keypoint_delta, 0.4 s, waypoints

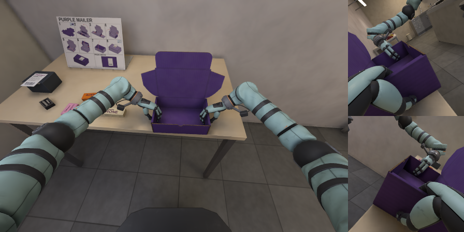R 155 508 367, -20 95 -25, -97 -17 15, 5, tips 15 34 102, 18 51 104, 4 53 105. L -93 507 383, 19 94 -28, -98 19 -2, 4, tips 16 -33 103, 17 -50 105, 4 -51 105. Base. Head 0 42. Camera 1329, 0 78 62, 100 0 0

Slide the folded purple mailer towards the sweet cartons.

R454498518496507537505508535t500509497i499492497m500496498 L454500521505507537496509535t501492497i500509497m499506497 B500500500 E499500
